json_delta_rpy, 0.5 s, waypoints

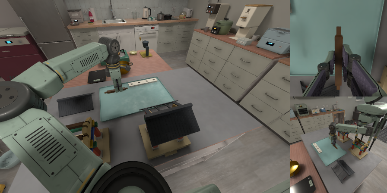R 749 -16 931, 1 1 -100, -100 -2 -1, 13. Base. Camera 234 -25 1338, 68 -21 -70, -30 -95 0

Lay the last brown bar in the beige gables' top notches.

{"arm": {"position": {"x": -144.2, "y": 105.7, "z": 83.5}, "rotation": {"roll": -0.2, "pitch": 0.5, "yaw": -1.0}, "grip": 0.06}, "base": {"forward": 0.0, "left": -0.1, "turn_left": 0.0}}
